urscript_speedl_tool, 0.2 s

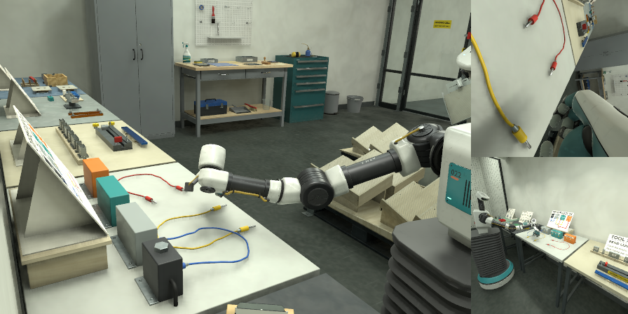R -49 550 1255, 43 83 36, -65 1 76, 11, tips 17 29 106, 17 66 108, 6 43 74, -10 40 66, -21 39 60. Base. Camera 612, 1 32 95, 100 -3 0

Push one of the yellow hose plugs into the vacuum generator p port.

speedl(in_tool([0.043, 0.000, 0.068, 0.03, -0.01, 0.03]), a=5)
rq_move(226)
set_thumb([0.000, 0.000, 0.000])
set_index([0.000, 0.000, 0.000])
set_middle([0.000, 0.000, 0.000])
set_ring([0.000, 0.000, 0.000])
set_little([0.000, 0.000, 0.000])
set_base([0.000, 0.000, 0.00])
